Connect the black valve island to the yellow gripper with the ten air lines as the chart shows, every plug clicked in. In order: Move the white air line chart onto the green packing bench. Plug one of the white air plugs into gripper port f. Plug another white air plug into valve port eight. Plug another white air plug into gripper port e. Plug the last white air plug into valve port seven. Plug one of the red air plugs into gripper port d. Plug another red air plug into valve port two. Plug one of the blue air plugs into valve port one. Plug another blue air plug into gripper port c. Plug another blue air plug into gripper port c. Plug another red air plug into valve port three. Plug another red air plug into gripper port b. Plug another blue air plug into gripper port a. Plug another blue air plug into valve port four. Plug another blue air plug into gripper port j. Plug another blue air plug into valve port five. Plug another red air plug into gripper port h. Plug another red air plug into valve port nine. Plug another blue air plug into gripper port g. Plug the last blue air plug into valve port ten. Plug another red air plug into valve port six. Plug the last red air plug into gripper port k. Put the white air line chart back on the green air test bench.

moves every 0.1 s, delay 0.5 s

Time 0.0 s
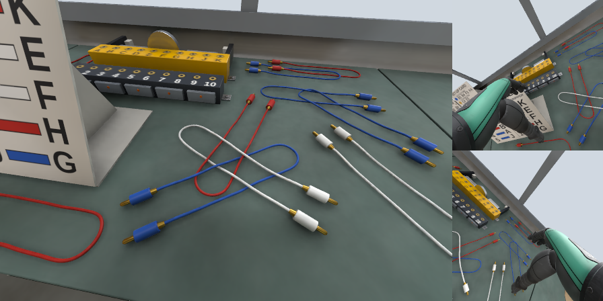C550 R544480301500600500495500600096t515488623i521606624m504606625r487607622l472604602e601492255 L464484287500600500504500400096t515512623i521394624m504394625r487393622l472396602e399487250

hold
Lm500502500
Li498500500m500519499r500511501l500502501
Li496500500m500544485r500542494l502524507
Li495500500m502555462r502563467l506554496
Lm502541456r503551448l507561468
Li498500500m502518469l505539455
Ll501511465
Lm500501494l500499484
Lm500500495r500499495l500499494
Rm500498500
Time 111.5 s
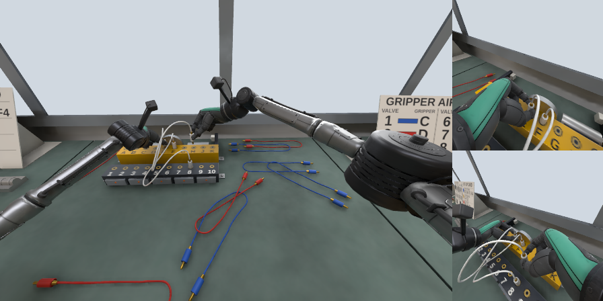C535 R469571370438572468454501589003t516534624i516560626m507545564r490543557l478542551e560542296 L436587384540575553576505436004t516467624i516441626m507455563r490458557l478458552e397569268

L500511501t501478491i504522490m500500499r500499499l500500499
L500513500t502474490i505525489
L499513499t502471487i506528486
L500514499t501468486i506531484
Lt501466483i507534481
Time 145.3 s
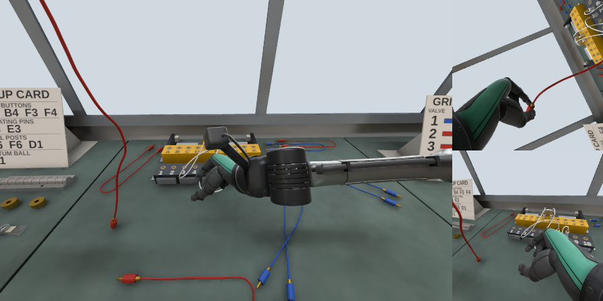C535 R481573312434575496495501600018t515524624i515569626m506544574r490540566l478539559e599529279 L443477315436534569426499432004t515468624i516442626m506455564r490457557l478459552e389508260

hold
hold
Lt501493498
hold
hold
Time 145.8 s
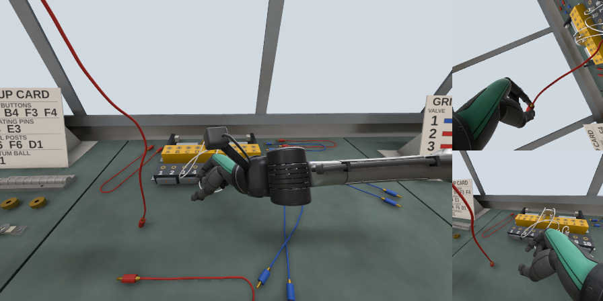C535 R481573312434575496495501600018t515524624i515569626m506544574r490540566l478539559e599529279 L443477315436534569426499432004t514467624i516442626m507455564r490457557l478458552e389508260

hold
hold
hold
hold
hold
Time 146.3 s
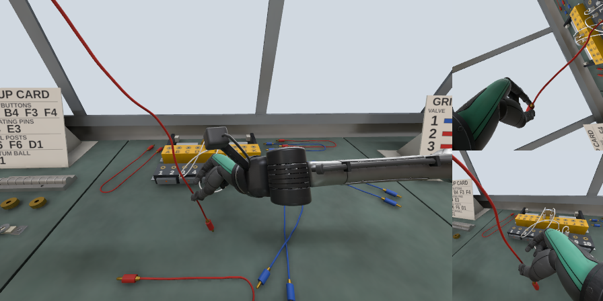C535 R481573312434575496495501600018t515524624i515569626m506544574r490540566l478539559e599529279 L443477315436534569426499432004t515467624i516442626m507455564r490457557l478458552e389508260

hold
hold
hold
hold
hold
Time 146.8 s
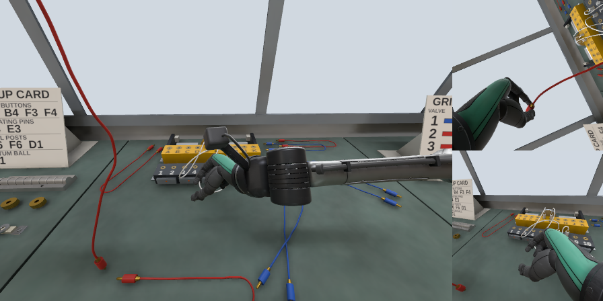C535 R481573312434575496495501600018t515524624i515569626m506544574r490540566l478539559e599529279 L443477315436534569426499432004t515468624i516442626m507455564r490457557l478458552e389508260

Lt502493498
hold
hold
hold
hold
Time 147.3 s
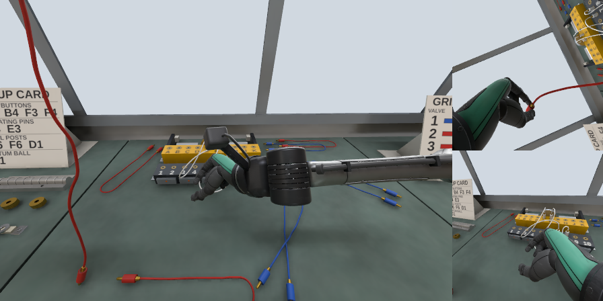C535 R481573312434575496495501600018t515524624i515569626m506544574r490540566l478539559e599529279 L443477315436534569426499432004t515468624i516442626m507455564r490457557l478458552e389508260

hold
hold
hold
hold
hold
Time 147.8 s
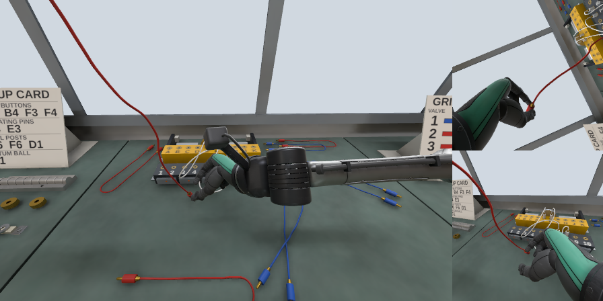C535 R481573312434575496495501600018t515524624i515569626m506544574r490540566l478539559e599529279 L443477315436534569426499432004t516468624i516442626m507455564r490457557l478458552e389508260

Lt500494499i501508497
hold
hold
hold
Lt500492498
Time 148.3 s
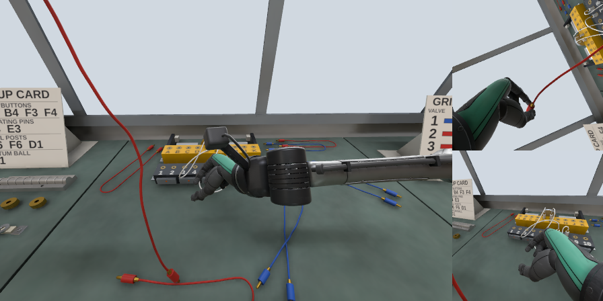C535 R481573312434575496495501600018t515524624i515569626m506544574r490540566l478539559e599529279 L443477315436534569426499432004t516468624i516442626m507455564r490457557l478458552e389508260

hold
hold
hold
hold
hold
